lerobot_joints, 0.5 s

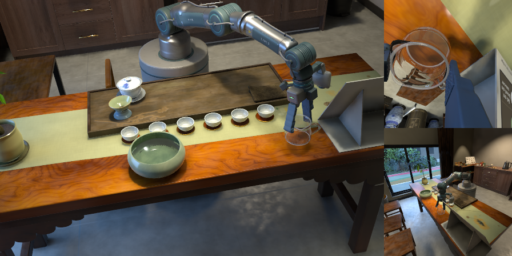R joints -5 67 29 6 75 -5, 830 100 64, 13 12 -98, -16 98 10, 83. Torso joints 47. Base. Camera 1690 -800 977, -70 36 -61, 50 86 -6
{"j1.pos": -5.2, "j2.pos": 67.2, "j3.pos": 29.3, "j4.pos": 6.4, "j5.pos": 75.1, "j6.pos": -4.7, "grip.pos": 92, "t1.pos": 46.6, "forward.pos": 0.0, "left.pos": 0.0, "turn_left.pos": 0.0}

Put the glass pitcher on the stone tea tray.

{"j1.pos": -0.8, "j2.pos": 57.7, "j3.pos": 46.2, "j4.pos": 7.9, "j5.pos": 70.1, "j6.pos": -12.4, "grip.pos": 69, "t1.pos": 46.7, "forward.pos": 0.0, "left.pos": 0.0, "turn_left.pos": 0.0}
